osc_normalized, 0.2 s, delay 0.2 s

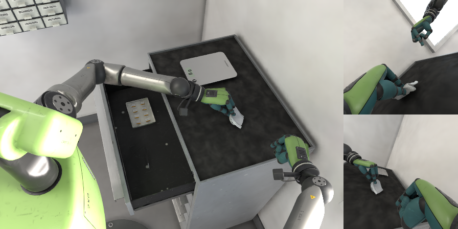R 690 29 259, -6 56 -83, 46 75 47, 0, tips 21 44 80, 18 48 125, 6 43 74, -10 40 66, -22 38 60. L 633 226 205, 54 -29 -79, -69 38 -61, 0, tips 14 -41 126, 16 -57 127, 6 -45 63, -10 -43 56, -22 -42 51. Camera 230 -289 1049, 18 56 -81, 95 -30 0

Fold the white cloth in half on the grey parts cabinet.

[0.000, 0.000, 0.000, 0.000, 0.000, 0.000, 1.00, 0.000, 0.000, 0.000, 0.000, 0.000, 0.000, 0.000, 0.000, 0.000, 0.000, 0.000, 0.000, 0.000, 0.000, 0.000, -0.056, 0.030, -0.052, 0.006, 0.028, 0.002, 0.99, 0.000, 0.000, 0.000, 0.000, 0.000, 0.000, 0.000, 0.000, 0.000, 0.000, 0.000, 0.000, 0.000, 0.000, 0.000]
